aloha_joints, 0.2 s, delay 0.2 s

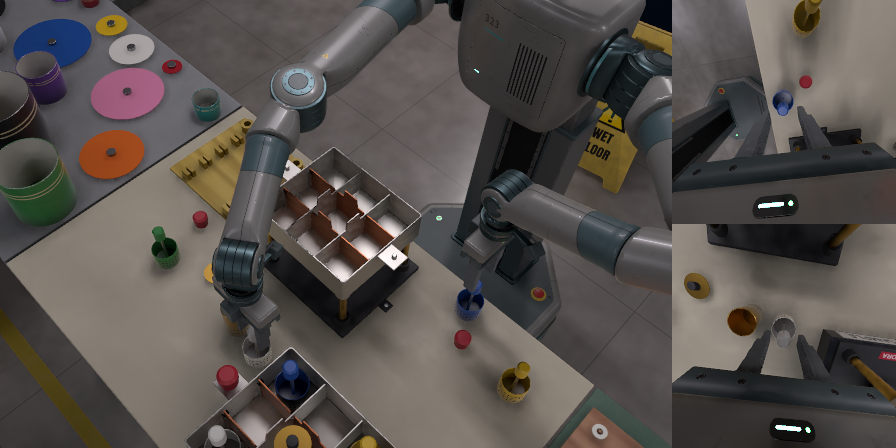R joints 85 0 -98 35 -87 81 35, 792 -38 909, 0 0 -100, 0 100 0, 49. L joints 105 43 -120 140 -98 69 5, 404 200 954, 1 0 -100, 100 0 1, 50. Torso joints 752. Base. Camera 1089 481 2111, -40 -40 -82, -71 70 1
[1.839, 0.758, -2.095, 2.447, -1.717, 1.209, 0.091, 0.39, 1.475, -0.006, -1.705, 0.608, -1.518, 1.411, 0.615, 0.39, 0.752, 0.000, 0.000, 0.000]

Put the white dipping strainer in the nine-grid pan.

[1.839, 0.758, -2.095, 2.447, -1.717, 1.209, 0.091, 0.39, 1.469, -0.011, -1.706, 0.597, -1.520, 1.406, 0.610, 0.39, 0.752, 0.000, 0.000, 0.000]
